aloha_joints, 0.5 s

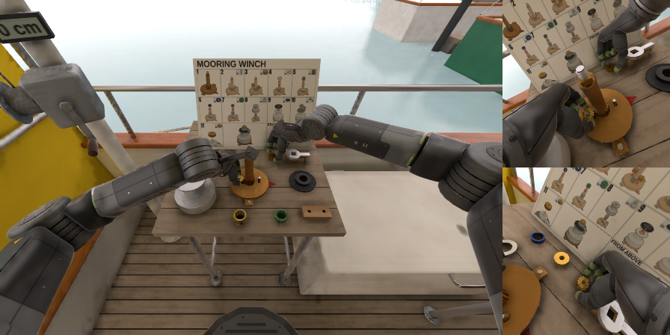R joints 95 32 -95 80 -100 44 -144, 635 -75 18, -9 24 -97, 94 35 0, 23, tips 15 20 124, 15 73 126, 6 43 74, -10 40 66, -21 39 60. L joints 69 31 -64 114 39 -85 76, 515 40 29, 0 -26 -97, -100 -1 0, 11, tips 15 -29 124, 15 -65 125, 7 -45 63, -10 -43 56, -22 -41 51. Torso joints 189. Base. Head 0 38. Camera 157 0 470, 68 0 -74, 0 -100 0
[1.211, 0.541, -1.112, 1.992, 0.674, -1.475, 1.319, 0.11, 0.015, -0.029, 0.124, 0.015, -0.065, 0.125, 0.007, -0.045, 0.063, -0.010, -0.043, 0.056, -0.022, -0.041, 0.051, 1.663, 0.565, -1.654, 1.397, -1.742, 0.764, -2.507, 0.24, 0.015, 0.020, 0.124, 0.015, 0.073, 0.126, 0.006, 0.043, 0.074, -0.010, 0.040, 0.066, -0.021, 0.039, 0.060, 0.189, 0.000, 0.000, 0.000, 0.002, 0.671]

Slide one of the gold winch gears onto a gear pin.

[1.209, 0.541, -1.113, 1.992, 0.671, -1.473, 1.320, 0.12, 0.015, -0.028, 0.124, 0.015, -0.067, 0.126, 0.007, -0.045, 0.062, -0.010, -0.043, 0.056, -0.021, -0.041, 0.051, 1.659, 0.563, -1.655, 1.396, -1.747, 0.759, -2.505, 0.15, 0.015, 0.026, 0.124, 0.015, 0.066, 0.126, 0.006, 0.043, 0.074, -0.010, 0.040, 0.066, -0.021, 0.039, 0.060, 0.189, 0.000, 0.000, 0.000, 0.005, 0.672]
